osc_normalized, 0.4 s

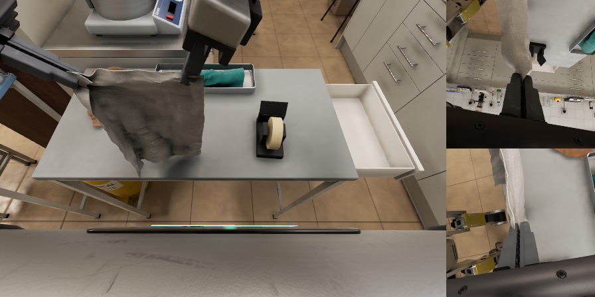R 321 49 1069, 0 42 -91, 100 0 0, 2. L 321 221 1066, 0 -74 -68, 99 -8 8, 3. Base. Head 0 62. Camera 104 0 1253, 47 0 -88, 0 -100 0

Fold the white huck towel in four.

[0.011, 0.000, 0.000, 0.000, 0.000, 0.000, 0.99, 0.012, -0.004, 0.001, 0.077, -0.194, -0.257, 0.92, 0.000, 0.000, 0.000, 0.000, 0.000]
